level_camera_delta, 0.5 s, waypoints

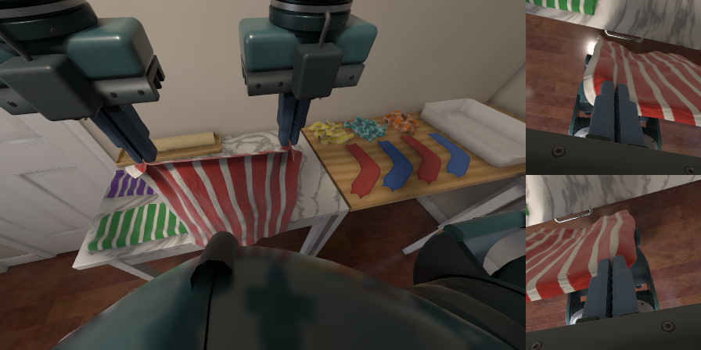R 36 146 202, -1 100 8, 98 -1 20, 2. L -150 144 167, -1 100 9, 98 -1 19, 2. Base. Head -11 49. Camera 1353, 0 75 66, 100 0 0

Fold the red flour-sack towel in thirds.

R495534530500500499502 L494535530500500501501 B500500500
